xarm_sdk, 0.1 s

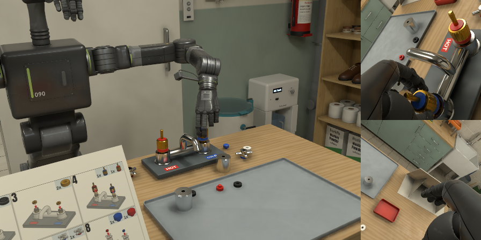R 435 39 1341, 0 0 -100, 100 0 0, 96, tips 15 -12 123, 21 106 124, 4 106 125, -13 107 122, -28 104 102. L 463 409 940, -1 0 -100, -82 57 1, 27, tips 15 -27 124, 24 -68 125, 6 -69 124, -10 -40 60, -21 -40 55. Camera 1453 -176 1402, -84 43 -34, 46 88 -4
right.set_servo_cartesian([434.5, 38.6, 1341.0, 179.8, 0.2, 90.1])
right.set_gripper_position(850)
right.move_thumb(14.9, -12.0, 123.1)
right.move_index(21.1, 105.6, 124.2)
right.move_middle(3.9, 106.2, 125.3)
right.move_ring(-12.5, 106.7, 121.6)
right.move_little(-28.2, 104.4, 102.2)
left.set_servo_cartesian([462.9, 409.0, 940.3, 179.4, -0.1, -124.8])
left.set_gripper_position(237)
left.move_thumb(14.8, -26.7, 123.9)
left.move_index(23.6, -68.1, 125.0)
left.move_middle(6.2, -68.8, 124.4)
left.move_ring(-9.6, -40.0, 60.0)
left.move_little(-21.1, -39.8, 54.7)

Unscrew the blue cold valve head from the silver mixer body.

right.set_servo_cartesian([434.7, 39.0, 1340.9, 179.8, 0.2, 90.0])
left.set_servo_cartesian([463.6, 408.9, 941.1, 179.6, 0.0, -104.1])
left.set_gripper_position(107)
left.move_thumb(18.3, -53.8, 113.8)
left.move_index(21.6, -54.0, 121.0)
left.move_middle(6.0, -55.7, 119.6)
left.move_ring(-9.7, -40.1, 58.8)
left.move_little(-21.0, -40.4, 52.7)
